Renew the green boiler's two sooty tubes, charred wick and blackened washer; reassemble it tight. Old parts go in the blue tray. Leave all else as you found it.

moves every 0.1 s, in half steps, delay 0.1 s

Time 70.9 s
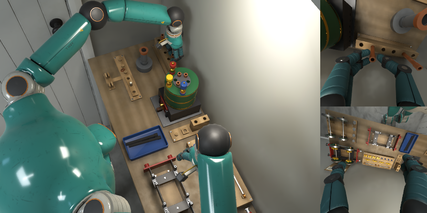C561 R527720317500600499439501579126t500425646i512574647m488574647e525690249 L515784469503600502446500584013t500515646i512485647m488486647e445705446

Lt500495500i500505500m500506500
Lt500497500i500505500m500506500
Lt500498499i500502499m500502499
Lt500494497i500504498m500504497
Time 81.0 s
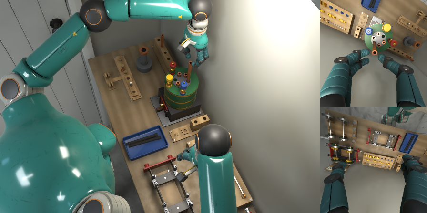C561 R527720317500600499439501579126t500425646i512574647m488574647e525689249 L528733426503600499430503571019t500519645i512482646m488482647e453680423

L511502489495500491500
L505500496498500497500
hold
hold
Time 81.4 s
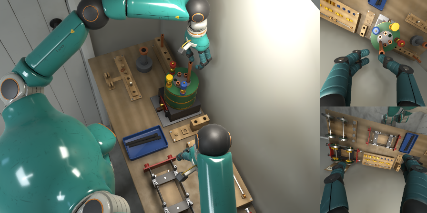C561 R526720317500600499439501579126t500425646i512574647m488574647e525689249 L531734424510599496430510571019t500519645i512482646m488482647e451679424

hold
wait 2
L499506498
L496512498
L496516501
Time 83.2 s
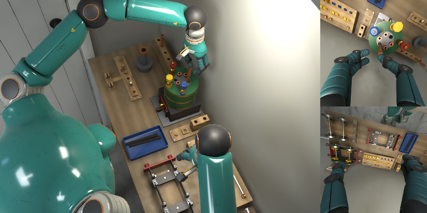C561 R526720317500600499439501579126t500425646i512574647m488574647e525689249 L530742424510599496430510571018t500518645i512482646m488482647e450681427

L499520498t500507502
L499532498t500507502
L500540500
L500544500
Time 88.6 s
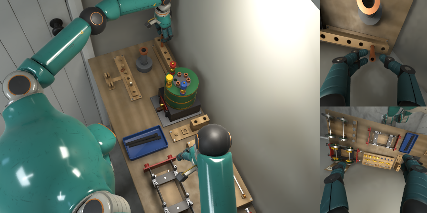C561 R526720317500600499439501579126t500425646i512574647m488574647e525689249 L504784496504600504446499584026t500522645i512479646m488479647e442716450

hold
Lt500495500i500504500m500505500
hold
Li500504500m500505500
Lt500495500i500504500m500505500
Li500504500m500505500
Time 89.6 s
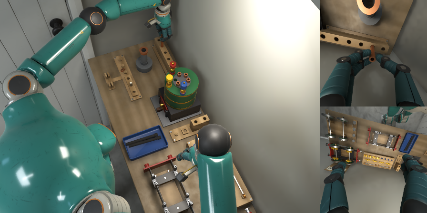C561 R527720317500600499439501579126t500425646i512574647m488574647e525689249 L504784496504600504446499584009t500513645i512486646m488488647e442715451

Lt500498499m500502499
Lt500493497i500503498m500503498
Lt500490496i500505497m500504497
Lt500493497i500504498m500504498
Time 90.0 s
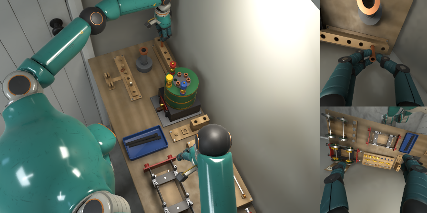C561 R527720317500600499439501579126t500425646i512574647m488574647e525689249 L504784496504600504446499584005t500512645i512488647m488491647e442715451

Li500505499m500505498
hold
hold
L500478500
L500454500
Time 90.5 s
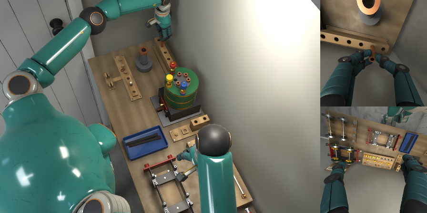C561 R527720317500600499439501579126t500425646i512574647m488574647e525689249 L504784496504600504446499584004t500511645i512489647m488491646e442715451

L501438502
L498438501t500493498i500506498
L500436500t500492497i500506497m500506498
L502436499t500491496i500507497m500507497
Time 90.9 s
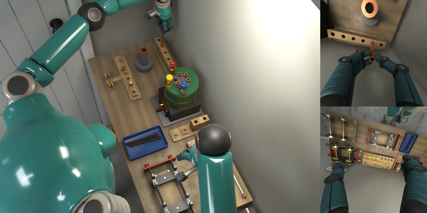C561 R527720317500600499439501579126t500425646i512574647m488574647e525689249 L504770497504600504446499584004t500511645i512489647m488491646e442710450

L504438489
L508440478
L515446458i500508497e495450486
L522452437e489442486
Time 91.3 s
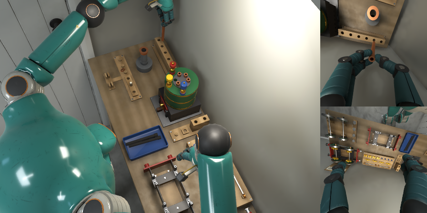C561 R527720318500600499439501579126t500425646i512574647m488574647e525689249 L505758494504600504446499584003t500510645i512489646m488492646e442704448

L525452425
L527450421
L527450421
L527450421
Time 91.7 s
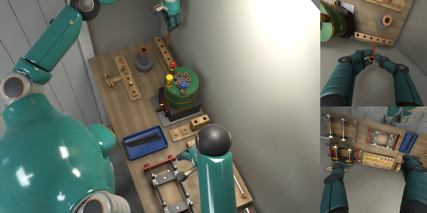C561 R527720317500600499439501579126t500425646i512574647m488574647e525689249 L511746477504600504446499584003t500510645i512489646m488492646e441692444

L527450421
L526450419500498500500
L523454419500492500500
L519460417499484498500
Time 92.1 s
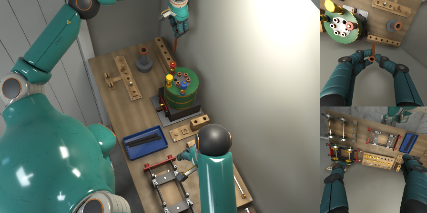C561 R527720318500600499439501579126t500425646i512574647m488574647e525689249 L516735459504600504445498583003t500510645i512489646m488492646e442684438

L506474417499466498500
L496488417500450500500
L489498420500442500500e491460472
L488500426500440500500e492460466
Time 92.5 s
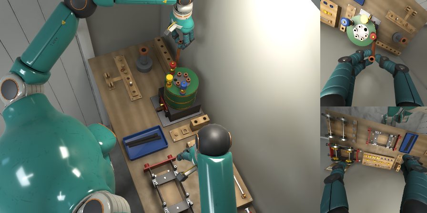C561 R527720318500600499439501579126t500425646i512574647m488574647e525689249 L517731440502600505424499564002t500510645i512489646m488492646e442676432

L489500440500448500500
L493502458500464500500
L496502478499480498500
hold
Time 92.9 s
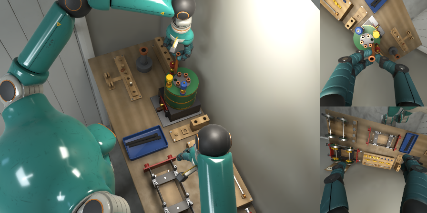C561 R527720317500600499439501579126t500425646i512574647m488574647e525689249 L515731429500600506407498536002t500510645i512489646m488493646e440669425

hold
hold
Lt500492497m500505499
hold
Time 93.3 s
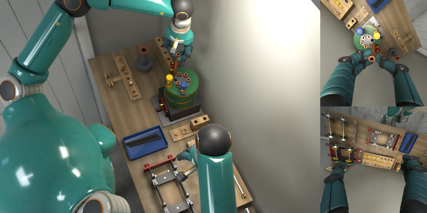C561 R527720318500600499439501579126t500425646i512574647m488574647e525689249 L514731429501600505406499534002t500510645i512489646m488493646e440668425

hold
L500510503492500499500
L501522504485500497500
L501528504489500496500
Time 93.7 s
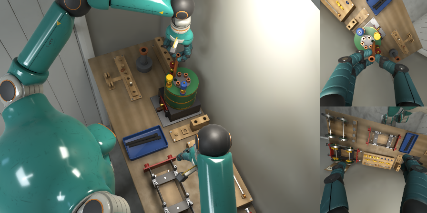C561 R527720317500600499439501579126t500425646i512574647m488574647e525689249 L515733429502600501406501534002t500510645i512489646m488493646e440669427

L501524502496500498500i500509496m500504498
hold
L499504498
hold
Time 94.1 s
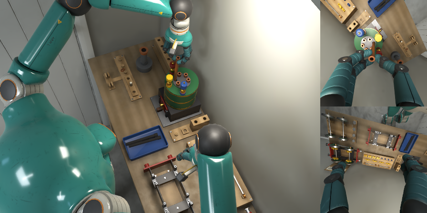C561 R527720317500600499439501579126t500425646i512574647m488574647e525689249 L515737429503600498406503534001t500510645i512489646m488493646e439671430

hold
hold
hold
hold
L502500503
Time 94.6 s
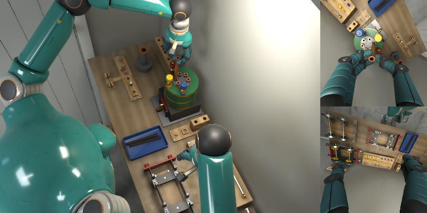C561 R527720317500600499439501579126t500425646i512574647m488574647e525689249 L515737429503600498406503534001t500510645i512489646m488494646e439671430

L504500505
hold
hold
L500506500
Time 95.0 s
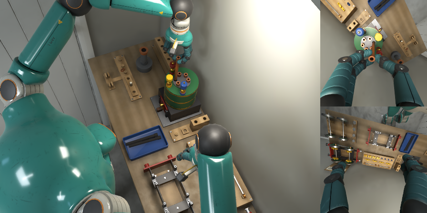C561 R527720318500600499439501579126t500425646i512574647m488574647e525689249 L515737430503600498406503534001t500510645i512489646m488494646e440672430

L500510500
L500508500
L500504500
hold
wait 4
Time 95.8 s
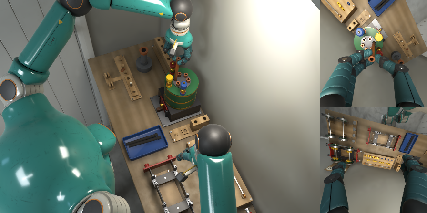C561 R527720317500600499439501579126t500425646i512574647m488574647e525689249 L515738430503600498406504534001t500510645i512489646m488494646e440672430

L500500500
hold
hold
Li500509496m500502499
L500500500
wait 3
Lt500494498i500507498m500502500
Lt500498499i500502499m500501500
L500502500t500501500i500499500m500499500
L498510497
L497520492
L496540495501500502500
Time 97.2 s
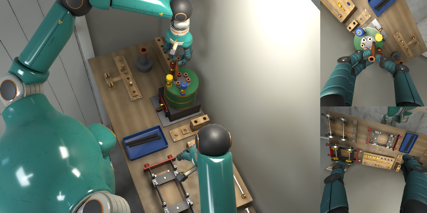C561 R527720317500600499439501579126t500425646i512574647m488574647e525689249 L515739429503600498406504534004t500511645i512487647m488493646e440672430

L499554498502502503500
L499562498i500502500
L500564500502500503500
L500556500
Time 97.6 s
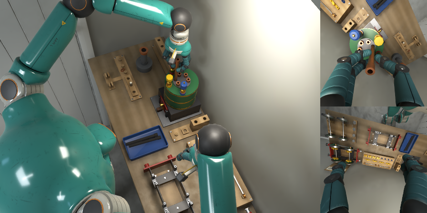C561 R527720317500600499439501579126t500425646i512574647m488574647e525689249 L515750429501600499406502535004t500511645i512488646m488493646e442675431

L500546500
L499532498
L499526498
L499524498
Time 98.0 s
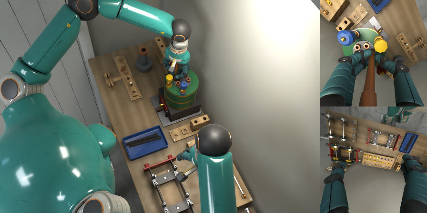C561 R527720318500600499439501579126t500425646i512574647m488574647e525689249 L515760429500600500406500535003t500511645i512489646m488493646e444678432

L499530498501500502500m500499500
L498530501i500501500
hold
hold
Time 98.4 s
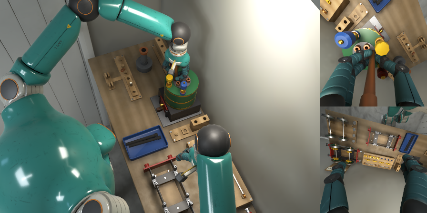C561 R526720317500600499439501579126t500425646i512574647m488574647e525689249 L515762428501600501406501534003t500511645i512489646m488492646e445679432

hold
L498492501t500504500i500496500m500495500
L498468501t500508500i500493500m500489500
L501444502m500488500
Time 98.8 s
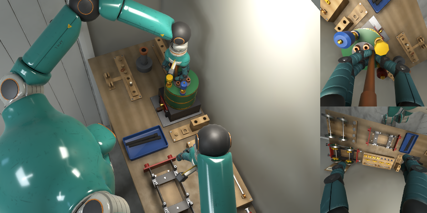C561 R527720318500600499439501579126t500425646i512574647m488574647e525689249 L515761428500600500406500535007t500513645i512488646m488489646e445679432

L500432500t500504500m500493500
L499432498m500499501
L500436500
L501438502
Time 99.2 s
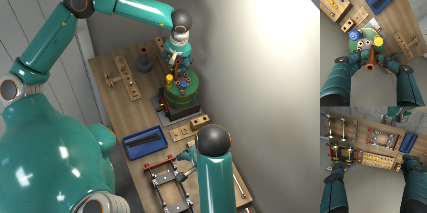C561 R526720317500600499439501579126t500425646i512574647m488574647e525689249 L514746428500600500406500535019t500518645i512483646m488481646e442674430

L501440502
L500450500
L502466499
L506482498499500496500
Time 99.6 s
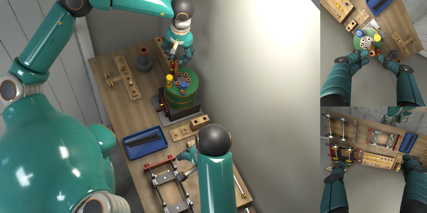C561 R526720317500600499439501579126t500425646i512574647m488574647e525689249 L515734428500600500406500535019t500518645i512482647m488482647e440671428

L512492496499500493500
L521498494500500487500
L525502490499500483500
L515504493
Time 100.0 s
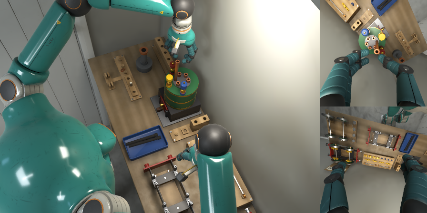C561 R527720317500600499439501579126t500425646i512574647m488574647e525689249 L518733427508600500407507535019t500518645i512482647m488482647e440670428

hold
hold
L500500500
hold
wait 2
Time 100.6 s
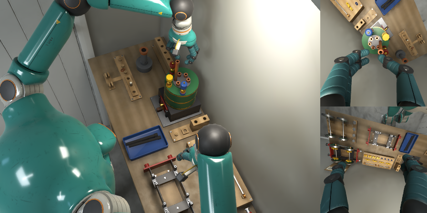C561 R527720317500600499439501579126t500425646i512574647m488574647e525689249 L519733427511599500407510535019t500518645i512482647m488482647e439670428

L500504497
L499510493
L499514496
L498514501
L496512505
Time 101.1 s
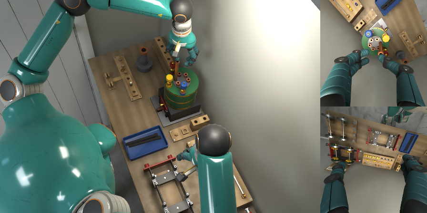C561 R527720317500600499439501579126t500425646i512574647m488574647e525689249 L519735426510599500407510535019t500518645i512482647m488482647e439670428

L495516506t500501501
L495520506
L496526505t500504502
L500532503t500507503
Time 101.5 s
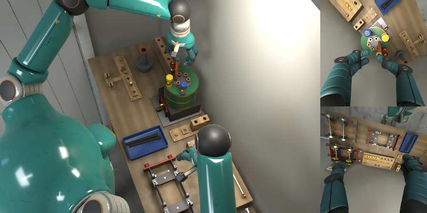C561 R526720317500600499439501579126t500425646i512574647m488574647e525689249 L518735427511599500407510535014t500514643i512482647m488482647e439670429

L500538503t500510505
L497540502t500514506
L497540502t500516507
L497534502t500518508
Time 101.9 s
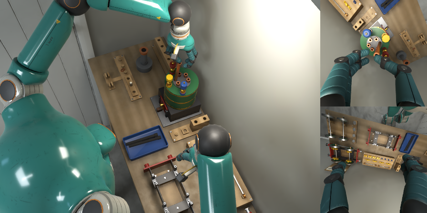C561 R526720317500600499439501579126t500425646i512574647m488574647e525689249 L519738427511599500407511535010t500509641i512482647m488482647e439671430

Lt500519507
Lt500518506
Lt500516505
hold
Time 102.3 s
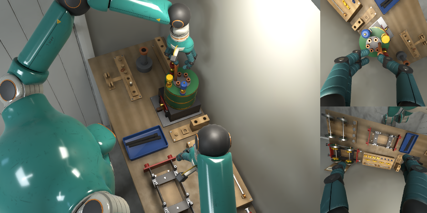C561 R526720317500600499439501579126t500425646i512574647m488574647e525689249 L518741427511599500407510535020t500519646i512482647m488482647e439671430

L498530501
L498542501t500509502
L498554501t500508502
L500560500
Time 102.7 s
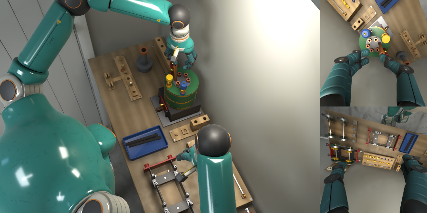C561 R526720317500600499439501579126t500425646i512574647m488574647e525689249 L519742427511599501407510535022t500522647i512482647m488482647e440672430

L500558500t500509503
L498556501t500508503
L498556501
L497556500
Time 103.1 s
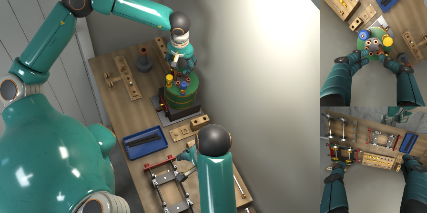C561 R526720317500600499439501579126t500425646i512574647m488574647e525689249 L519749427511599501407510535021t500520646i512482647m488482647e441674431

L499556498t500508503
L499556498
L499556498t500507502
L499554498
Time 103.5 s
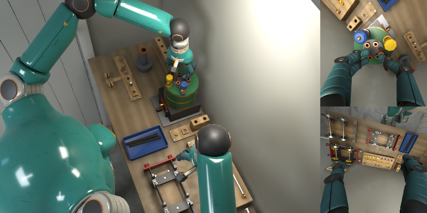C561 R526720317500600499439501579126t500425646i512574647m488574647e525689249 L519756427511599501407510535020t500519646i512482647m488482647e443677432

L499554498
L498554497t500506502
L498544497
Lt500506503
